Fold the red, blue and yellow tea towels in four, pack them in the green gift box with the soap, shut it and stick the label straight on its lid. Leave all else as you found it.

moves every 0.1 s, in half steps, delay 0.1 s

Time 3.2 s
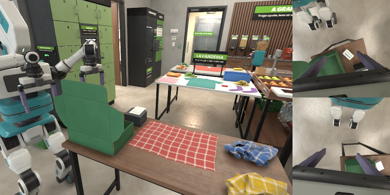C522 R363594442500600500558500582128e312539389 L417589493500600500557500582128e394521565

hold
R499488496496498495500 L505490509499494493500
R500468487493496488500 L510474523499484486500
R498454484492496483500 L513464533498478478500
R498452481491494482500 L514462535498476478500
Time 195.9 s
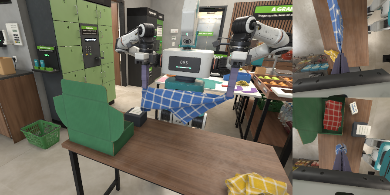C522 R499563443500600500544500590002e464516505 L588557403497600492541509591002e655506442

R484500502500492500500e494490512 L504500502
hold
hold
hold
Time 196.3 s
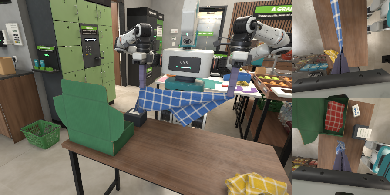C522 R497563443500600500540500592002e462515507 L588557404497600492540509591002e656506443

hold
R498500501
hold
hold
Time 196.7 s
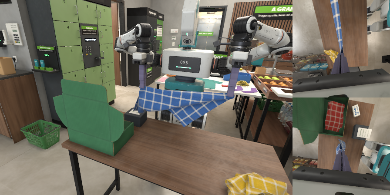C522 R497563443500600500540500592002e462515507 L588557404497600492540509591002e656506443

hold
hold
hold
hold
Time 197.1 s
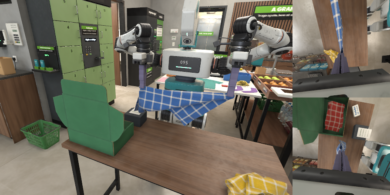C522 R497563443500600500540500592002e462515507 L588557404497600492540509591002e656506443

hold
hold
hold
hold
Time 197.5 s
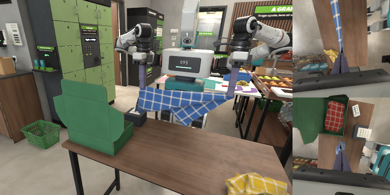C522 R497563443500600500540500592002e462515507 L588557404497600492540509591002e656506443

hold
hold
hold
hold
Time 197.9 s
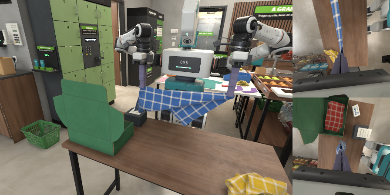C522 R497563443500600500540500592002e462515507 L588557404497600492540509591002e656506443

hold
hold
hold
hold
